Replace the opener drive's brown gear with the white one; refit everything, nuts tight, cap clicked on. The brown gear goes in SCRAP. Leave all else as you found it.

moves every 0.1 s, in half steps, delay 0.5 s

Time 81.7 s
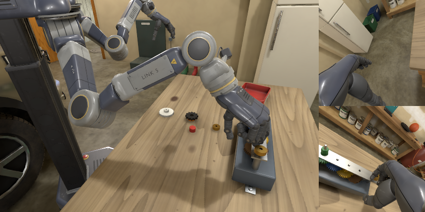C532 R544579333502600500584498446026t515517624i517573625m507543574r490540566l479539559e452565351 L503561527500600500405500468096t515512623i521394624m504394625r487393622l472396602e447558472

R526496531
R521496542i501497500
R510498546i502492500
R491498535i502489500
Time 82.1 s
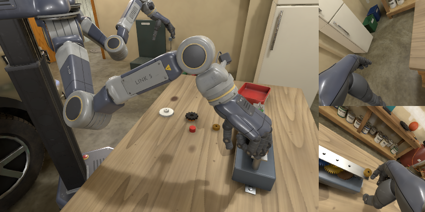C532 R543579325502600500584499446028t515517624i515577625m507543574r490540566l479539559e450565350 L503561526500600500405500469096t515512623i521394624m504394625r487393622l472396602e446558472

R477496512i501494500
R469498489i500499500
R468500472i500502500
R474500459i499504500
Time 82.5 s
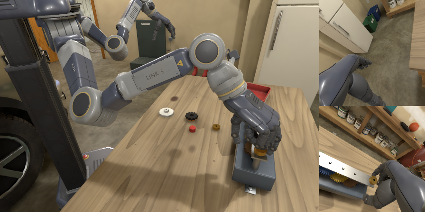C532 R548579331502600500584498446031t515517624i515583625m507543574r490540566l479539559e454563350 L504561526500600500405500468096t515512623i521394624m504394625r487393622l472396602e447558472

R486500458i498508500
R504502471i498510501
R519500490i499504500
R525496514i500500501
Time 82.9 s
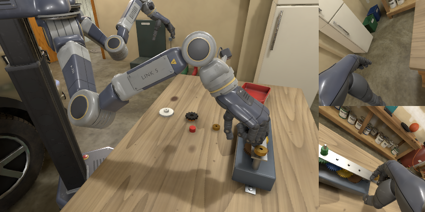C532 R544579333502600499584498446025t515517624i516571625m507543574r490540566l479539559e452565351 L503561527500600500405500468096t515512623i521394624m504394625r487393622l472396602e447558472

R526494522t500504500i501495500
R524492513t500501500i501498500
R520492499t500505499i502491499m500500499e517480499
R516494490t500509499i501487499m500500497r500500498l500500498
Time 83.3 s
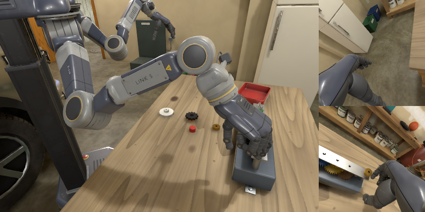C532 R543580325502600500584499446029t515517624i515578625m507543574r490540566l479539559e450565350 L503561526500600500405500468096t515512623i521394624m504394625r487393622l472396602e446558472

R514496491t501515497i502484497r500500497l501500497
R507498495t501514497i502486497m500500497
Rt499495501i499502501m500500502r500500502l500500502
Rt499491502i498506502r500500502l500500502
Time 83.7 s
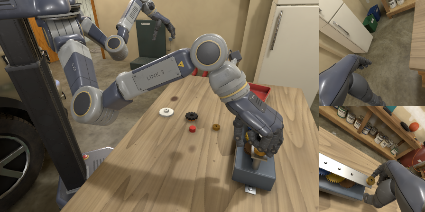C532 R549579327501600499584499446027t515520624i515579626m507543574r490540566l479539559e455562351 L503561526500600500405500468096t515512623i521394624m504394625r487393622l472396602e447558472

Rt499497501i499502501r499500502
Rt501508499i501492498m500500499r499501499l500500499
Rt500501500i500498500m500500501r500500501l500500501
Rt500503501i500497501
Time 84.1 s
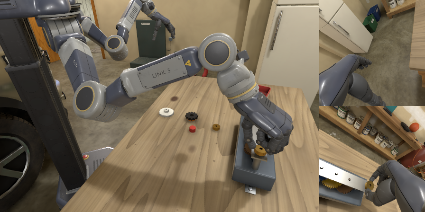C532 R552579325501600500584499446009t516530622i516566624m507544571r491540563l479539557e457559350 L503561526500600500405500468096t515512623i521394624m504394625r487393622l472396602e447558472

Rt500499501i500502501
Rt501507499i501493499m500500499r500500499l500500499
Rt500501500i500497500m499500500r500501500l501500500
Rt500501500
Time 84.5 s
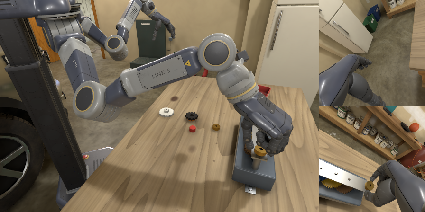C532 R551579325502600499584498446011t515529623i516566624m507543573r490540565l479539558e457559350 L503561526500600500405500468096t515512623i521394624m504394625r487393622l472396602e447558472

Rt500504499i500495499
Rt500511497i501490496m500500497r500500497l500500498
Rt501515496i502485495
Rl500500497
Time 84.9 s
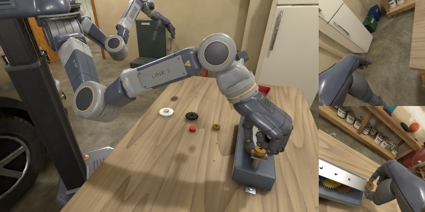C532 R551579325502600499584498446010t516530624i516565625m507543574r490540565l479539559e457559350 L503561526500600500405500468096t515512623i521394624m504394625r487393622l472396602e447558472

Rt502515496m500500497r500500497l501500497
Rm500500497
Rm500500497r500500497l501501498
Rm500500497r499500497l500500498
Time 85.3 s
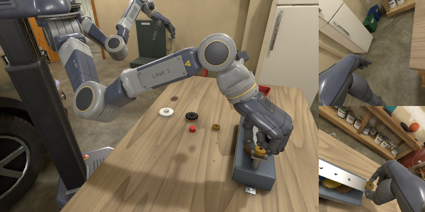C532 R551579325502600499584498446009t515530624i515564625m506543572r490541564l479539559e457559350 L503561526500600500405500468096t515512623i521394624m504394625r487393622l472396602e447558472

hold
R499496502500494500500m500500497r500501497l500500498
R500496500498478499500
R500496500498466499500m500501497r500501498l500501498
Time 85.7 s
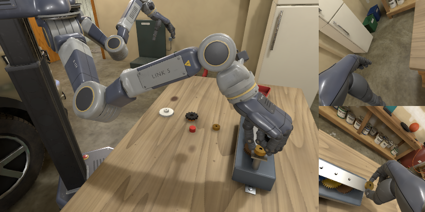C532 R551579325502600499584498446008t515531624i515564625m506543568r491540561l480539555e457559350 L503561526500600500405500468096t515512623i521394624m504394625r487393622l472396602e447558472

R497496500500460500500
R497494500500466500500
R499492502500482500500m500501499r499501499l500501499
R499492502
R497492503
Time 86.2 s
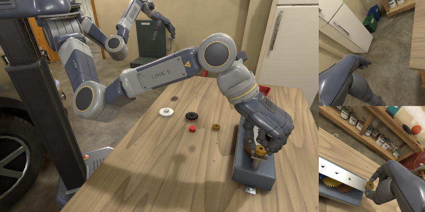C532 R552579325502600499588498452008t515531624i515564625m506543565r490541558l479540553e457559350 L503561526500600500405500468096t515512623i521394624m504394625r487393622l472396602e447558472

R497492503
hold
R497496500
hold
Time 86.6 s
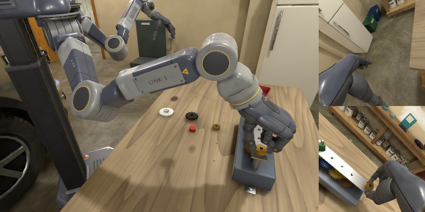C532 R552578325501600499596499473009t515531624i515564625m506545563r490541556l479541551e457558349 L503561526500600500405500468096t515512623i521394624m504394625r487393622l472396602e447558472

hold
R497484503
R493470505
R477470520500504497500
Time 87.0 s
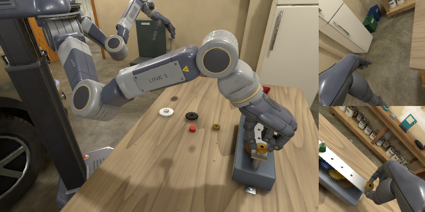C532 R552577325501600499596499473009t515531624i515564625m506545563r490542556l478541551e457557349 L503561526500600500405500468096t515512623i521394624m504394625r487393622l472396602e447558472

R457482537500508497500e470522492
R443512551500510500500e456544499
R435540557502512501500e451562510
R435558560502514501500e448570521
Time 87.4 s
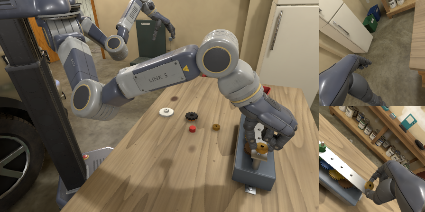C532 R552576325501600500596499473009t515531624i515564625m506545563r490542556l478541551e457557349 L503561526500600500405500468096t515512623i521394624m504394625r487393622l472396602e447558472

R439564555500514500500
R449576546
R463586534502504501500
R479580519
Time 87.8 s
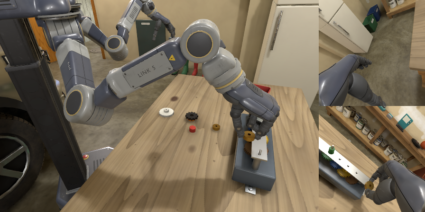C532 R544573332503600499595497469009t515531624i515564625m506545563r490542556l478541551e451562348 L503561526500600500405500468096t515512623i521394624m504394625r487393622l472396602e447558472

R491566508
R496544502
R496524502e493504505
hold
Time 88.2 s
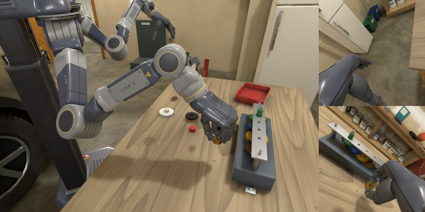C532 R532588343503600499592497460009t515531624i515564625m506545563r490542556l478541551e439578355 L503561527500600500405500468096t515512623i521394624m504394625r487393622l472396602e447558472

hold
R499500502
hold
Rt501511497i502490497r500501500
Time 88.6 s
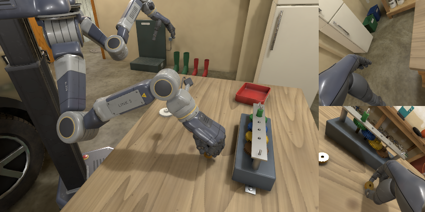C532 R529603346502600500591498459009t515531624i515564625m506545563r490542556l478541551e434586362 L503561526500600500405500468096t515512623i521394624m504394625r487393622l472396602e447558472

Rt500504499i500496499
R499498502t500499500i500501500r500499500
Rt500498500i500502500r500499500
R497498500t500497500i500503500
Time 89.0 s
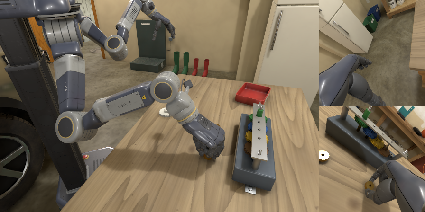C532 R529604346502600500591498459009t515531624i515564625m506545563r490542556l478541551e433586361 L503561526500600500405500468096t515512623i521394624m504394625r487393622l472396602e446558472

Rt500496500i500504500
Rt501491500i500508500m500499505r500499502l500499501
Rt501492500i500506500m500498507r500499506l500498505
Rt500495500m500499508
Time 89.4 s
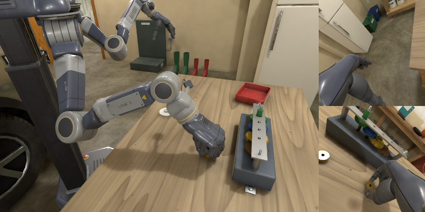C532 R529604346502600500591498459010t515530624i515565625m506545563r490542556l478541551e433586361 L503561526500600500405500468096t515512623i521394624m504394625r487393622l472396602e446558472

Rm500500506
Rm500500505r500500502l500501503
Rr500500502l501501503
R499494502r500500502
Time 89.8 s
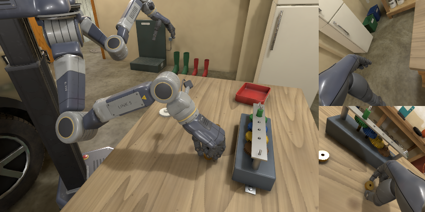C532 R529604346502600500591498459017t515525624i515570625m506545563r490541556l478541551e433586361 L503561526500600500405500468096t515512623i521394624m504394625r487393622l472396602e446558472

R499480502r500500502
R496466502r500500502l500499501
R496460502r500500502
R499462502
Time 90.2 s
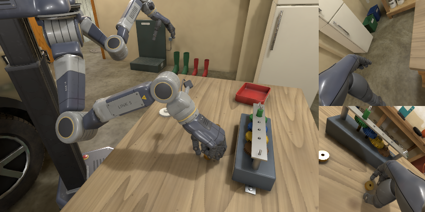C532 R529604346502600500591498459024t515520624i515574625m506544572r490540562l478539556e433586361 L503561526500600500405500468096t515512623i521394624m504394625r487393622l472396602e446558472

R499476502l501500501
hold
hold
hold
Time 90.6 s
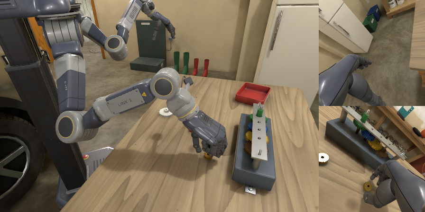C532 R529600346502600500591498459024t515520624i515574625m506543574r490540565l479540559e434585360 L503561526500600500405500468096t515512623i521394624m504394625r487393622l472396602e446558472

hold
hold
Rt500496501i500505501m500500504
Rt500487502i501515502m499503521
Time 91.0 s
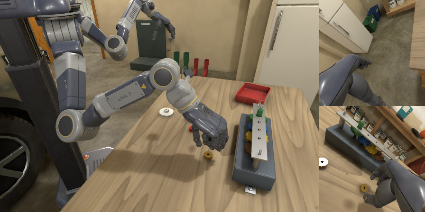C532 R529595346502600500591498459024t515520624i515574625m506543574r490540566l479539560e436583358 L503561526500600500405500468096t515512623i521394624m504394625r487393622l472396602e446558472

Rt500476501i504524501m498524543
Rt500473498i507522499m500555545
Rt500480497i507517497m501554529
Rm502541509
Rm501518500
hold
R499494502
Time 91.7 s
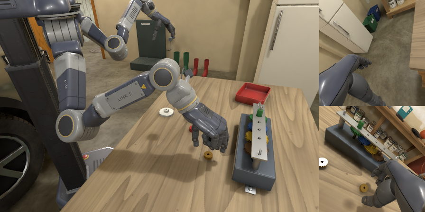C532 R529595346502600500591498459045t515508626i517589627m505546596r490540566l479539560e436583358 L503561526500600500405500468096t515512623i521394624m504394625r487393622l472396602e446558472

R499484502
R499470502
R502446501
R510426504t500509501i500496501m500496500e532456469
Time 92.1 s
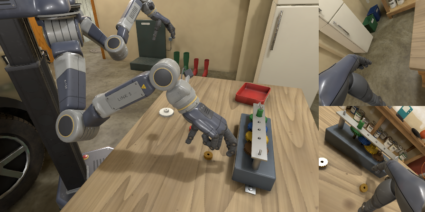C532 R529595346502600500591498459096t515488623i523605625m506604626r490540566l479539560e436583358 L503561526500600500405500468096t515512623i521394624m504394625r487393622l472396602e446558472

R527420505t500516501i500488501m500488500e547444467
R546424508t500515501i500488501m500488500e561438476
R567442511498500499500t500513500i500489500m500488500e570440489
R583458511t500513500i500490500m500488500
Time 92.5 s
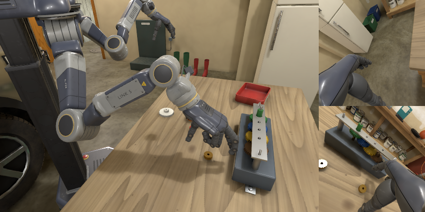C532 R529592346502600500591498459096t515488623i523606624m506606625r490540566l479539560e437581357 L503561526500600500405500468096t515512623i521394624m504394625r487393622l472396602e446558472

R590474512t500514500i500489500m500488500
R587484512t500508500i500489500m500488500
R573510511t500504500i500490500m500490500
R556534506497500497500t500502500i500496500m500495500
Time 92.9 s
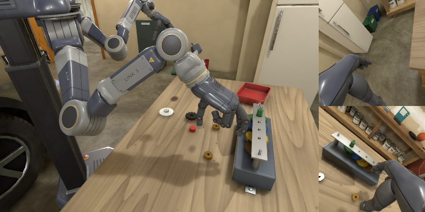C532 R535576347502600500591498459079t515502624i523595626m506596625r490540566l479539560e446570351 L503561526500600500405500468096t515512623i521394624m504394625r487393622l472396602e447558472

R530540502t500499500m500499500
R507534501t500505499i500497499m500498499r500500499l500500499
R497518500t500501500i500498500m500498500r500499500l500500499
R496504502t500504500i500497500m500497500r500500499
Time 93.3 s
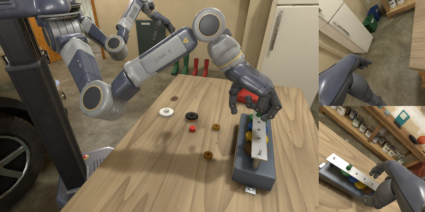C532 R555570349502600499591498460051t515516624i523582626m506582625r490540566l479539560e462559354 L503561526500600500405500468096t515512623i521394624m504394625r487393622l472396602e446558472

Rt500499500i500501500m500501500r500500501l500500501
Rt500499500i501500500m500501500l500500501
R497500500m500501500
R497506500e497500497
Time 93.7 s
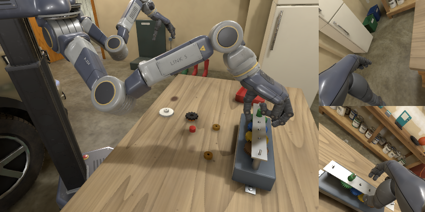C532 R563578350502600498591497460045t515517624i523577626m506577625r490540566l479539560e466560357 L503561526500600500405500468096t515512623i521394624m504394625r487393622l472396602e446558472

R497512500e495500496
R496514502501500498500i499500500e497506500
R497516503
hold
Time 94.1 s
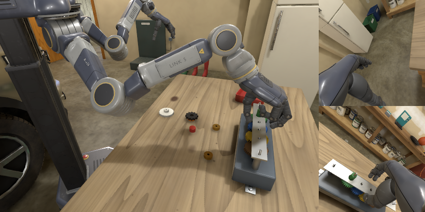C532 R563578350503600498591497460042t515519624i524576625m506576625r490540566l479539560e466560357 L503561527500600500405500468096t515512623i521394624m504394625r487393622l472396602e446558472

hold
hold
R496498502t500505500i500495500m500496500
hold
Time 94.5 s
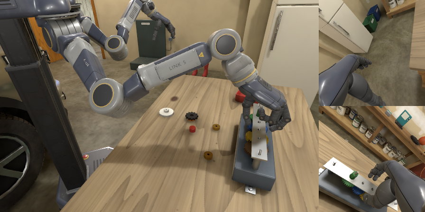C532 R563581350503600498591497459043t515518624i524575625m506576625r490540566l478539560e464561357 L503561526500600500405500468096t515512623i521394624m504394625r487393622l472396602e447558472

Ri500495500m500496500
Rt500503500i500495500m500496500
Rt500503500i500495500m500496500
Rt500503500i500495500m500496500
Rt500499500i500500499m500496500
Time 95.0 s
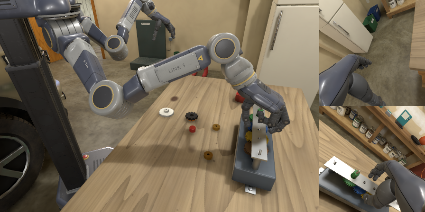C532 R563582350503600499591496460041t515519624i523575625m506575625r490540566l478539560e464562357 L503561526500600500405500468096t515512623i521394624m504394625r487393622l472396602e447558472

Rt500501500i500498499m501500500
Rt500507499i500495499m500498499r500500498l500500499
Rt501514497i499491499m500495498r500500497l501500497
Rt501517496i499490498m499492497
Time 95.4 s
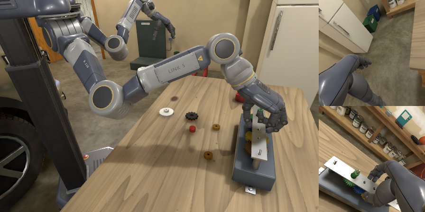C532 R563583350503600499591496460031t515523624i523569626m506570625r490540566l478539560e464562357 L503561526500600500405500468096t515512623i521394624m504394625r487393622l472396602e447558472

Rr500500497l501501497
Rt501517496i499489497m500491497r500500497l501500497
Rm500492498
Rr500500497l500500498
Rl500500498
hold
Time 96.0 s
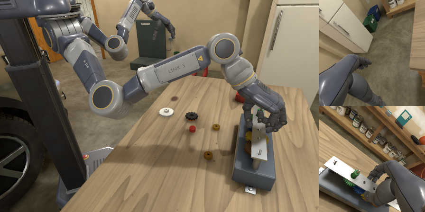C532 R563583350503600499591496460028t515525624i524567626m506568625r490540564l479539558e464562357 L503561526500600500405500468096t515512623i521394624m504394625r487393622l472396602e447558472

R497492500r500501497l500501498
R497484500
R497476503
R497470503
R499466502t502517495r500501499l500501499
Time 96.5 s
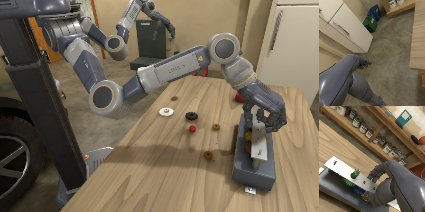C532 R563583350503600499591496459027t515525624i524567626m506567625r490540560l479540554e464562357 L503561526500600500405500468096t515512623i521394624m504394625r487393622l472396602e447558472

R497464500
R496464502
R496462502r499501499
R485470508
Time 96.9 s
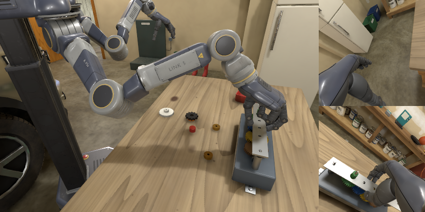C532 R563580350503600499591496459027t515525624i524567626m506567625r490541557l479541552e465561357 L503561526500600500405500468096t515512623i521394624m504394625r487393622l472396602e447558472

R464484517
R446506522
R438532526e457544492
R437548527
